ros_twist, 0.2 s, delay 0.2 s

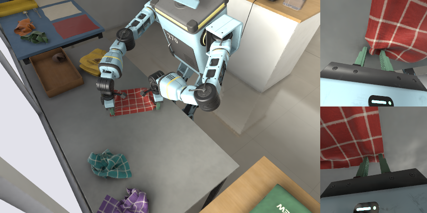R 603 22 13, 0 -1 -100, 43 90 0, 29. L 367 141 13, -1 -2 -100, -43 -90 2, 37. Base. Camera 845 805 954, -39 -52 -76, -80 60 0

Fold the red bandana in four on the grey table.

right_twist: {linear: {x: -0.002, y: -0.003, z: 0.005}, angular: {x: 0.00, y: 0.00, z: 0.00}}
right_gripper: {position: 0.026}
left_twist: {linear: {x: 0.001, y: 0.000, z: 0.004}, angular: {x: 0.00, y: 0.00, z: 0.00}}
left_gripper: {position: 0.034}
cmd_vel: {linear: {x: 0.000, y: 0.000}, angular: {z: 0.00}}
